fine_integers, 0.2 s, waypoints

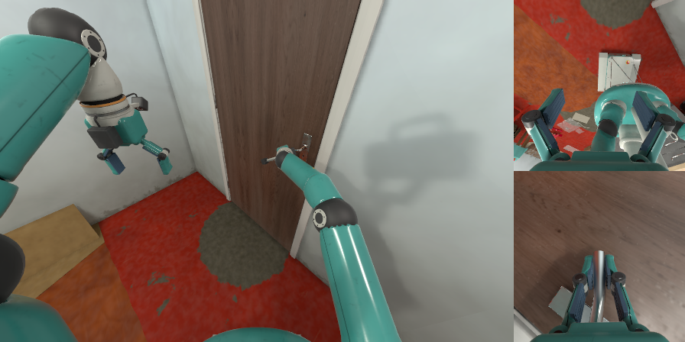R 854 -138 975, 89 -15 -42, 45 37 81, 15. L 438 254 1199, 0 0 -100, 0 -100 0, 96. Camera 145 0 1452, 76 0 -65, 0 -100 0
85353,-13793,97482,12320,16535,6033,1476,43797,25356,119898,31411,-5,13,9600

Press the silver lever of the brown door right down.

85798,-14392,97331,12256,16601,6084,48,43879,25354,119873,31410,-5,8,9600
